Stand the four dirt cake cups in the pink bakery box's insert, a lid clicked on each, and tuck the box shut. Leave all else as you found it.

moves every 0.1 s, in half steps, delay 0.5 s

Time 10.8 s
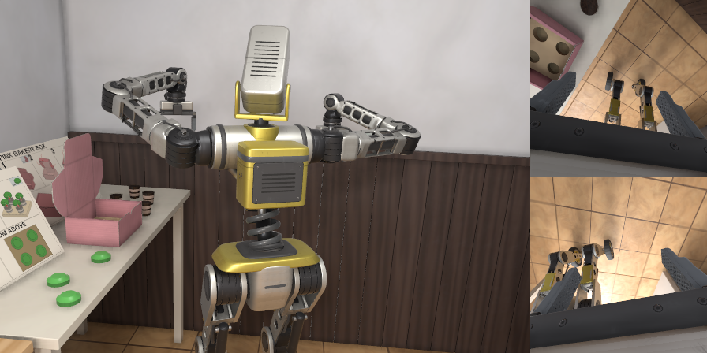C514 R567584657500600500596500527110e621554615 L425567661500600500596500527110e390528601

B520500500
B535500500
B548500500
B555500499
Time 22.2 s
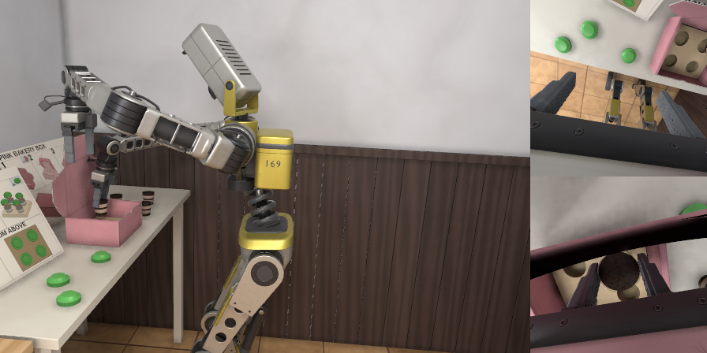C514 R358629634480598502509500600050e418571686 L374567559500600500506500600110e421528506

hold
R500500500
hold
hold
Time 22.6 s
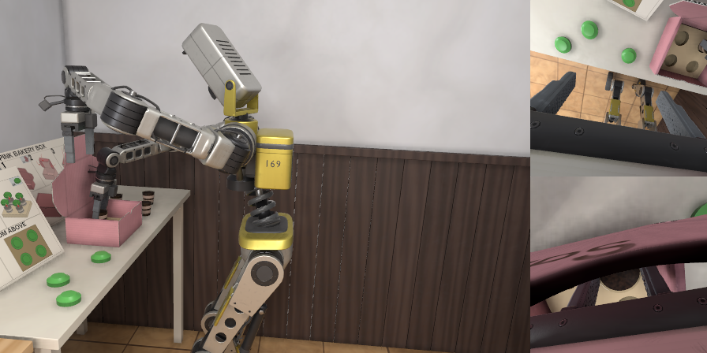C514 R358638634480598502509500600050e418575685 L374567559500600500506500600110e421528506

hold
R504464498e495476503
R510428497
R523412506
R537420524500502500503
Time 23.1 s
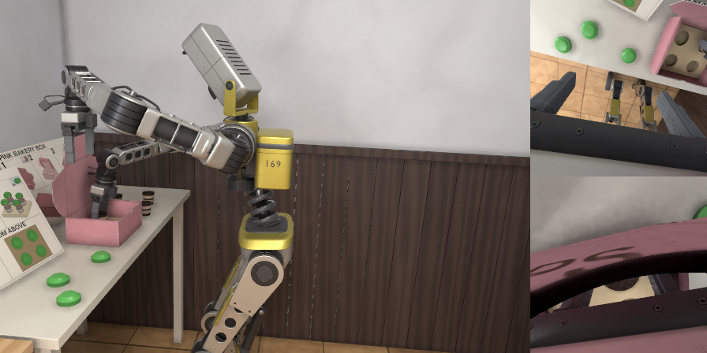C514 R357638634480598502509500600063e418575685 L374567559500600500506500600110e421528506

R543438552500504500500
R548456574501504498503
R554472584501506498500
R558482584500506500500e566482578
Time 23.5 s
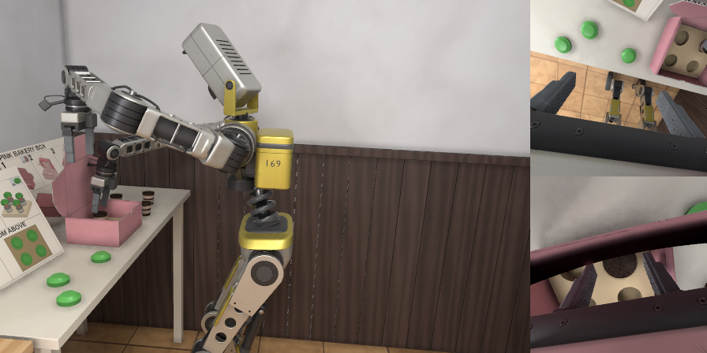C514 R360625635480598502509500600063e418568688 L374567559500600500506500600110e421528506

R562494583498506499500e572488573
R563506581498506499503
R561530574500506500500
R554550564
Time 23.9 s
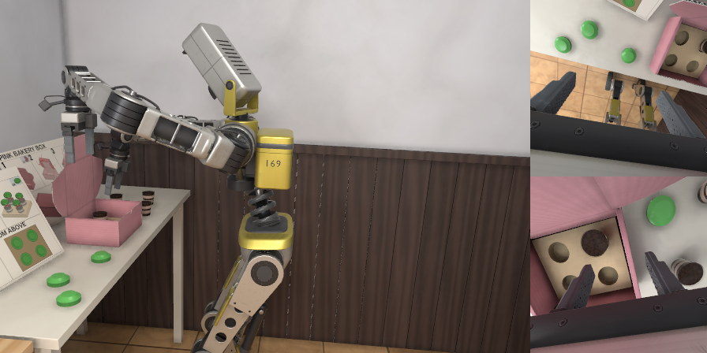C514 R370615649479598503513499599069e427564703 L374567559500600500506500600110e421528506

R541556548501504498500
R528548532
R513528516500502500500
R503510505
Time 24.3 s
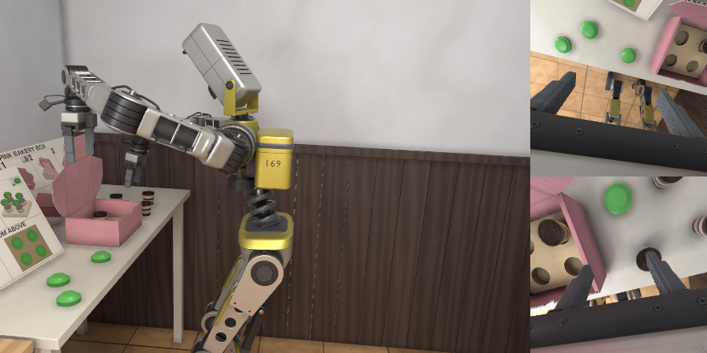C514 R383616666479598503517500599072e444563718 L374567559500600500506500600110e421528506

hold
R500500500
R500504500
R497520500
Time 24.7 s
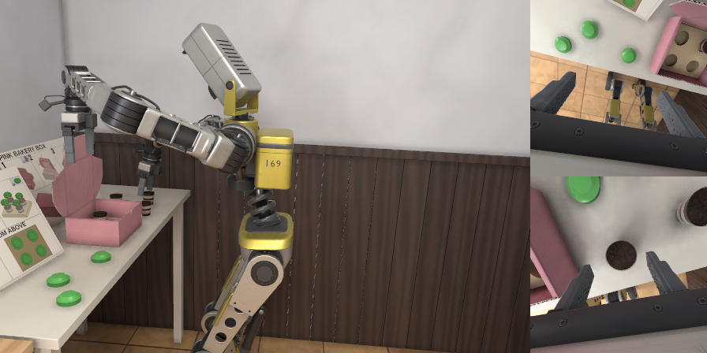C514 R390626674479598504519500598072e452565722 L374567559500600500506500600110e421528506

R494538501
R494544501
R493540502
R494536501
R494532501
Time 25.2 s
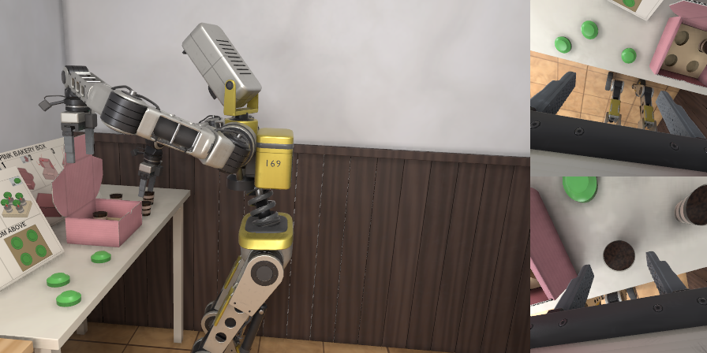C514 R390627674479598504519500598072e452566722 L374567559500600500506500600110e421528506

R497520500
hold
hold
R500498500500500500472
